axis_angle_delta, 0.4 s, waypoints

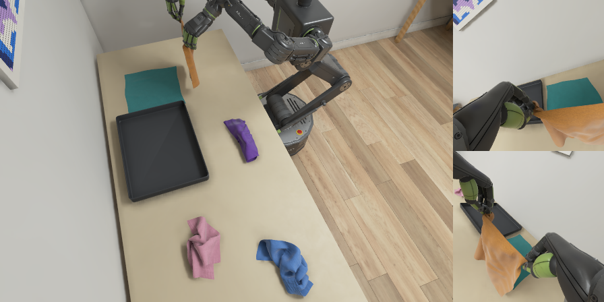R 604 -112 1076, 5 27 -96, 89 41 17, 0, tips 13 42 125, 18 51 126, 4 50 125, -12 47 122, -28 49 109. L 603 86 1083, 22 -11 -97, -92 -34 -17, 0, tips 14 -47 121, 22 -57 126, 4 -54 123, -12 -52 122, -28 -54 109. Base. Camera 789 1081 1835, -17 -49 -85, -95 33 0

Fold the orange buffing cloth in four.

right position: 2.4 0.0 -0.2; rotation: 0.36 -0.86 -0.37 0.1; gripper: 0.0; thumb: 0.4 2.2 -0.9; index: 0.2 -1.4 -0.6; middle: 0.1 -0.6 -0.3; ring: 0.0 0.0 0.0; little: 0.0 0.1 0.0
left position: 2.2 0.0 -0.4; rotation: 0.24 -0.90 0.36 0.1; thumb: 0.3 -1.0 -0.5; index: -0.1 1.0 -0.4; middle: 0.0 0.1 0.0; ring: 0.0 0.0 0.0; little: 0.0 -0.1 0.0
base: 0.0 0.0 0.0
